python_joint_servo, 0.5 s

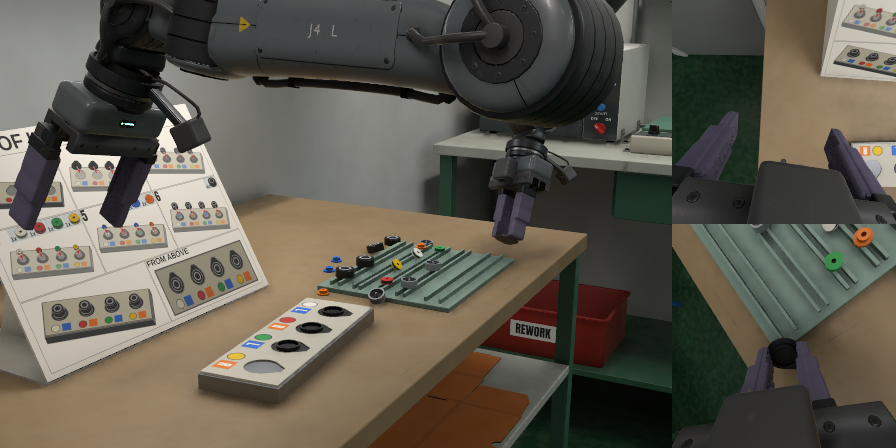R joints -21 53 -3 60 -69 7 -10, 161 -504 47, 0 51 -86, 86 -44 -26, 27. L joints -34 13 0 133 0 -74 0, 326 294 228, 42 11 -90, -12 -98 -18, 94. Torso joints 692. Base. Camera -308 916 430, 47 -85 -24, -87 -49 0
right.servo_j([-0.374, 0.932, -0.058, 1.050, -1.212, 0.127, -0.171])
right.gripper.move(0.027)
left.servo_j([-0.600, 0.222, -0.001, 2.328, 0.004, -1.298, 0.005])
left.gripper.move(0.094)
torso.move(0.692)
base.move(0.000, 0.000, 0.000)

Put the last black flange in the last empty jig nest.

right.servo_j([-0.738, 0.909, 0.220, 1.639, -1.064, -0.292, 0.347])
right.gripper.move(0.000)
left.servo_j([-0.600, 0.221, 0.000, 2.328, 0.003, -1.299, 0.004])
